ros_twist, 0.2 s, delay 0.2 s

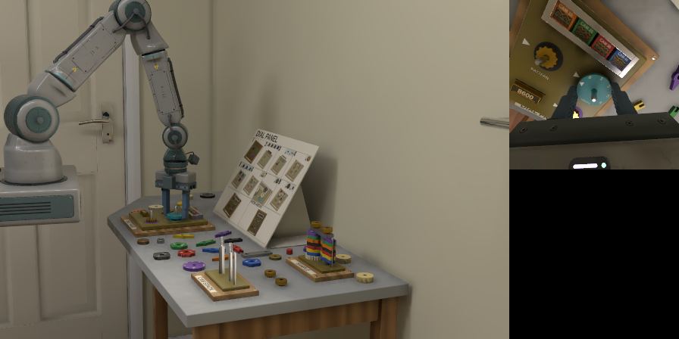R 440 72 47, 0 0 -100, 74 -68 0, 52. Base. Camera 123 -1797 513, 28 94 -18, 96 -28 1

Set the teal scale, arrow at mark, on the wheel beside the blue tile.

twist: {linear: {x: 0.000, y: 0.000, z: 0.000}, angular: {x: 0.00, y: 0.00, z: 0.00}}
gripper: {position: 0.063}
cmd_vel: {linear: {x: 0.000, y: 0.000}, angular: {z: 0.00}}
